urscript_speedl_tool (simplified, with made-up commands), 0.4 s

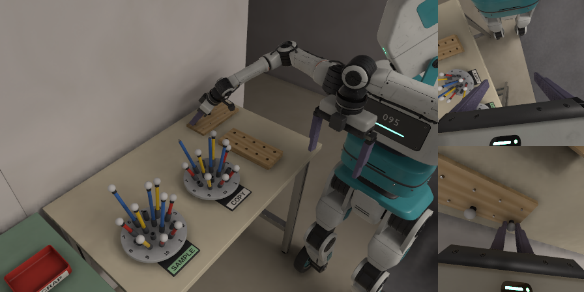R -118 953 1291, -53 82 22, -38 0 -92, 23. L 305 632 682, 0 100 0, 66 0 -75, 128. Base. Camera 988, 0 65 76, 100 0 0

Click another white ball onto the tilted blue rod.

right: speedl(in_tool([-0.016, 0.000, -0.023, 0.00, 0.00, 0.00]), a=5)
right: rq_move(255)
left: speedl(in_tool([0.000, 0.000, 0.000, 0.00, 0.00, 0.00]), a=5)
left: rq_move(0)
set_base([0.000, 0.000, 0.000])
